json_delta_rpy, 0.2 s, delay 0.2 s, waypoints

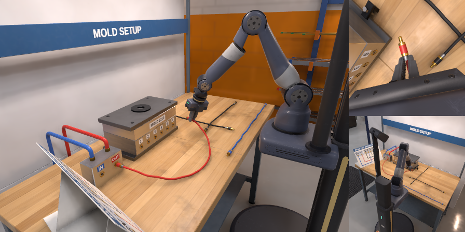R 532 107 79, 33 -3 -94, -51 -85 -15, 10. Base. Camera -2 1139 588, 49 -78 -39, -85 -52 -3

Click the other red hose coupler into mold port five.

{"arm": {"position": {"x": 3.3, "y": 72.3, "z": -3.4}, "rotation": {"roll": -4.1, "pitch": -1.1, "yaw": 16.6}, "grip": 0.00}, "base": {"forward": 0.0, "left": -0.4, "turn_left": 0.0}}
